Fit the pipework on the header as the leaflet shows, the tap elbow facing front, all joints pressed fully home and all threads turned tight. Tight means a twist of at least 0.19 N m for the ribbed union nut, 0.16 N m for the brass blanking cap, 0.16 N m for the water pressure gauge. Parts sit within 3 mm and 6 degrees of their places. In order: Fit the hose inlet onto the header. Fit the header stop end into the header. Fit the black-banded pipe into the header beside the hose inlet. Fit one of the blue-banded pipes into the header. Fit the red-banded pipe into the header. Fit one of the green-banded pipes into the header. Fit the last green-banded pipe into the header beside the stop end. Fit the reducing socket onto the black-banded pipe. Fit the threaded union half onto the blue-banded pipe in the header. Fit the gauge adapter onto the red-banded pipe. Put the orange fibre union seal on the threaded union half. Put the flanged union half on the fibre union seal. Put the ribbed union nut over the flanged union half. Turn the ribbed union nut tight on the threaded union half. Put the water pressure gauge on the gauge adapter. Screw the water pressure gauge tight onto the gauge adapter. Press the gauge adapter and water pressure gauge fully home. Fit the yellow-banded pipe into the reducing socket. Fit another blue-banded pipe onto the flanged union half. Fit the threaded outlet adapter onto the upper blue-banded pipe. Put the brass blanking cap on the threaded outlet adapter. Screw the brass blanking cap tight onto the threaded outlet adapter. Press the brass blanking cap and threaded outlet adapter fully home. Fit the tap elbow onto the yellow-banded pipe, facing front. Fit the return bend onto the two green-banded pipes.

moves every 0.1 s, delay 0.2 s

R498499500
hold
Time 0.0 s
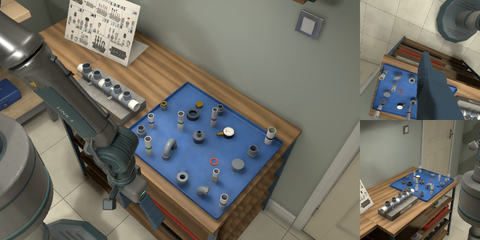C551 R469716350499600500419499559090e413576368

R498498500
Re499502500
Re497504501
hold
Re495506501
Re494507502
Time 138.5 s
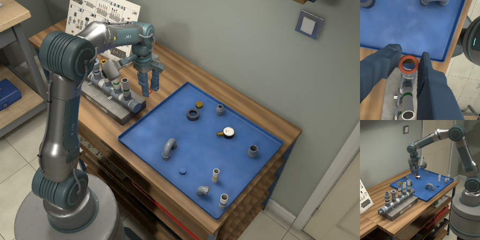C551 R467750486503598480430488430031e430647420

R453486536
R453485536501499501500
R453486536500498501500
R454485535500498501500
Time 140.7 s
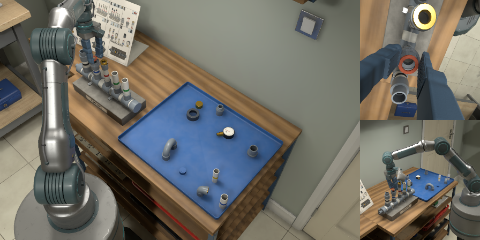C551 R413751528503598480435487425031e411665448

R500502499
R501506498
R501509498
R501508499
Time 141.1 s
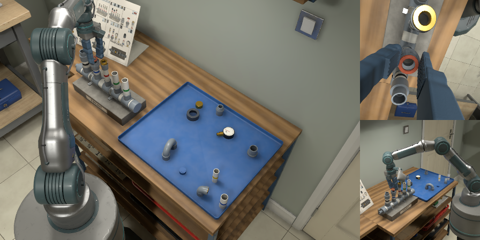C551 R413752528503598480435487425031e411665449

hold
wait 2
R500500498499500500510
R500499498499500500507
hold
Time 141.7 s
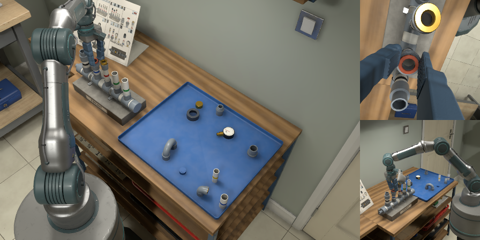C551 R413754528503598480435487425031e412666449

hold
hold
hold
hold
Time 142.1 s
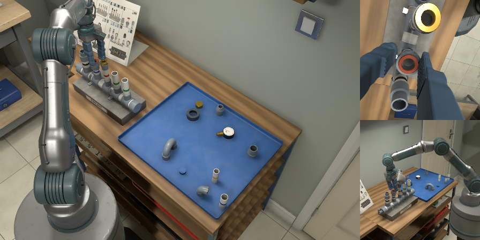C551 R413754528503598479435486425038e412666449

R499490499
R499478501
R499461502
R502451499
R513452492501501500500
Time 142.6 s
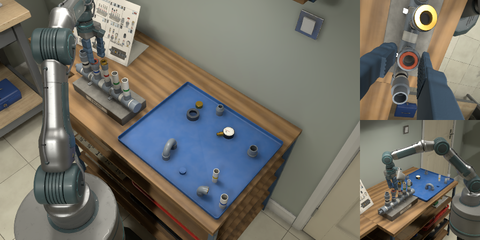C551 R413747529503598479435486425038e411665449

R528464484501502500503
R541486476501502501500
R548505473502502501500
R550515471502503501500
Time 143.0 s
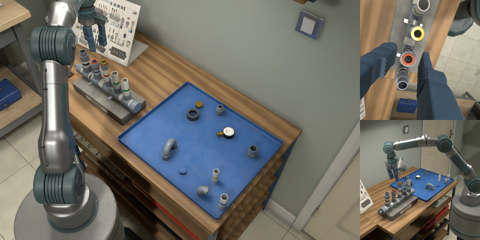C551 R422733524502598481434487426038e416659442

R550516471502503500500
R550515471502503500500
R550516471502502500500
R551516472502502500500
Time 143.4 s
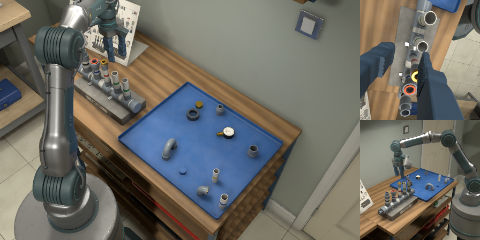C551 R442740513500599483431488428041e423654433

R551516472502503500504
R550515472502503500500
R550515471502503500500
R550515471502502500500
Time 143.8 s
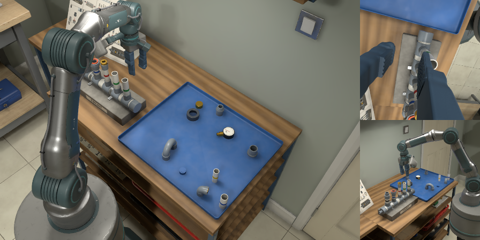C551 R462747503498599486429489431045e431651427

R551516471501502500500
R551516472501503500500
R550516472502503500500
R550516472502503499500
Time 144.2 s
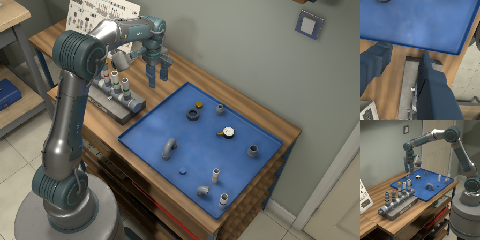C551 R483753492497599488427490433045e440652424

R550516471502503499500
R550516472501503499500
R550515472501502499503
R550516472501502498500
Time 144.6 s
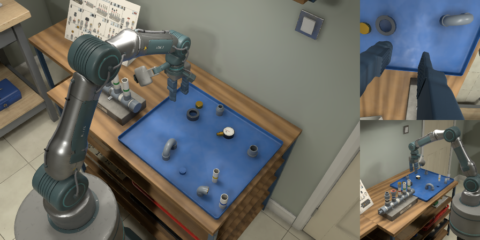C551 R503760481496600492424491436045e449654421

R551516472502503498500
R550516472502503498500
R550516472501503498500
R550516473501503498500
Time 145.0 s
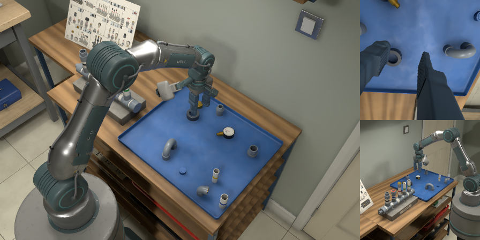C551 R521766471496600494422493438048e458658420

R550516473501503498500
R550516473502503498500
R550516473
R550516473501502498500
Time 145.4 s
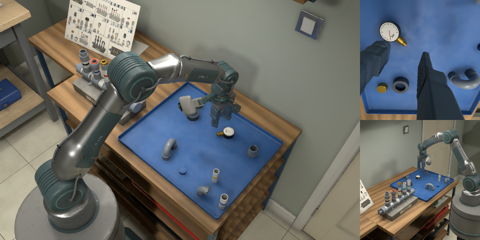C551 R544774459497600496419496441048e473666417

R549516473501503498500
R549516473502503498500
R546515475502503498500
R533516482
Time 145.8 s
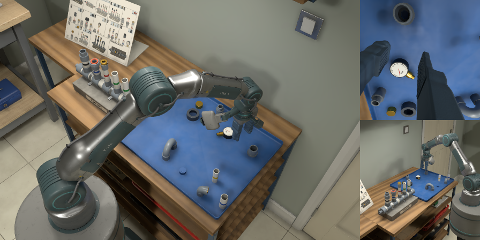C551 R564781449498600498417498444048e486677413

R518515491
R505509497
hold
R499498500
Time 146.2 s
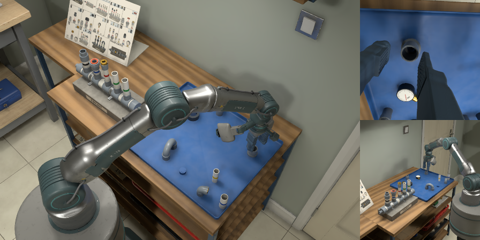C551 R574788443499600499416499445048e493685411

hold
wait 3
R497498501
R496498502
hold
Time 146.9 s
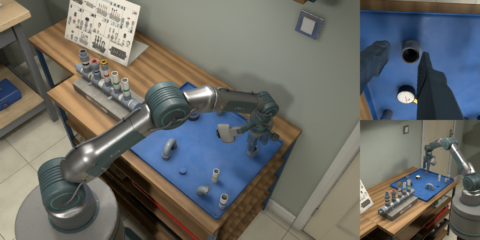C551 R574787443499600499416499445048e493685411

hold
R499499499
hold
R499501500
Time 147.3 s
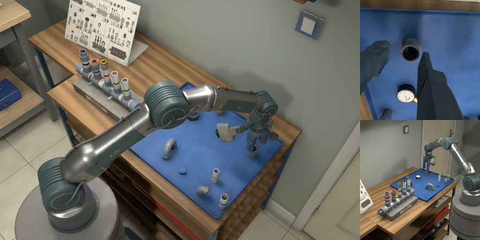C551 R573787444499600499416499445048e492685411

R499508500
R499516500
R499521500
R500519501
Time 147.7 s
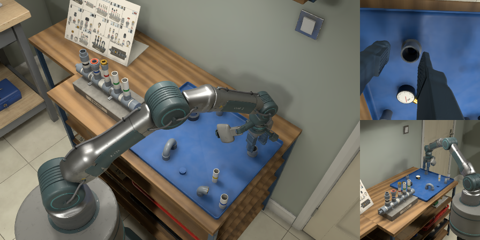C551 R573790444499600499416499445048e493686412

R499510501
hold
hold
R499498500500500500460
